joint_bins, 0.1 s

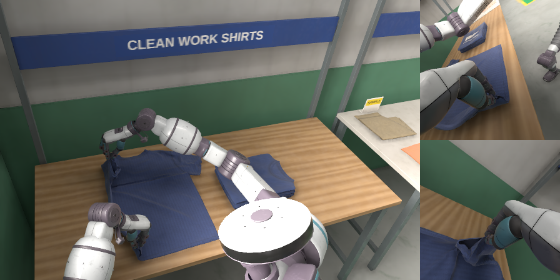R joints 107 42 -47 75 80 -63 -16, 971 -262 177, 22 17 -96, 76 59 27, 0, tips 20 47 153, 29 62 155, 6 62 153. L joints 100 31 -55 109 96 -89 -37, 619 -18 76, 2 4 -100, 34 94 4, 0, tips 21 -46 154, 29 -65 155, 5 -64 154. Torso joints 282. Base. Camera 49 607 1262, 34 -70 -62, -87 -49 8

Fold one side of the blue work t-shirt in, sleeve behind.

128 128 128 128 128 128 128 0 128 128 128 128 128 128 128 128 128 129 128 128 128 129 127 128 0 128 128 128 128 128 128 128 128 128 128 128 128 128
